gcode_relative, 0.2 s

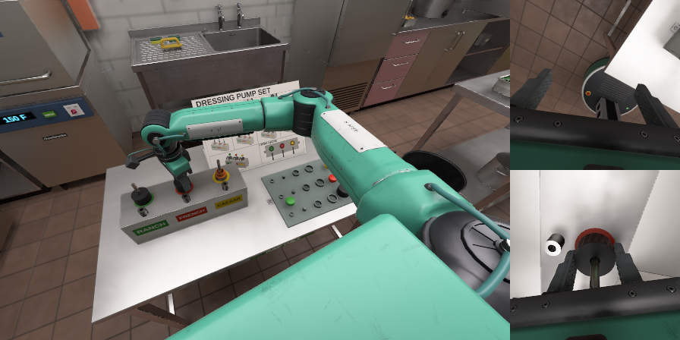R 583 -12 139, 0 0 -100, 96 30 0, 48. L 449 393 276, 0 0 -100, 26 -97 0, 110. Base. Head -27 48. Camera 125 -34 646, 59 -30 -75, -46 -89 0

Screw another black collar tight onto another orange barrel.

T1 G91 G1 X0.1 Y0.1 Z-0.4 A0.0 B0.1 C-6.0 S62.6
